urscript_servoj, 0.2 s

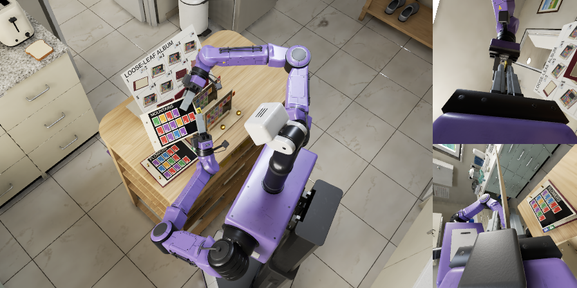R joints 133 69 47 104 6 -72 -7, 484 -187 305, 1 90 -44, 58 -37 -73, 24. L joints 53 5 85 92 109 -74 -130, 426 -200 261, 51 -53 68, 58 -37 -73, 7. Torso joints 795. Base. Camera 19 495 1453, 21 -45 -87, -88 -47 3
servoj([2.3279, 1.2014, 0.8131, 1.8133, 0.1113, -1.2559, -0.1180]) # right
rq_move(191) # right
servoj([0.9221, 0.0861, 1.4819, 1.6048, 1.8960, -1.2960, -2.2741]) # left
rq_move(237) # left
set_torso([0.795])
set_base([0.000, 0.000, 0.0000])

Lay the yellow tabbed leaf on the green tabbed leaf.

servoj([2.3390, 1.2121, 0.8109, 1.8014, 0.1171, -1.2852, -0.1036]) # right
servoj([0.9232, 0.0860, 1.4814, 1.6054, 1.8951, -1.2956, -2.2754]) # left
rq_move(255) # left
set_base([0.000, 0.000, 0.0005])
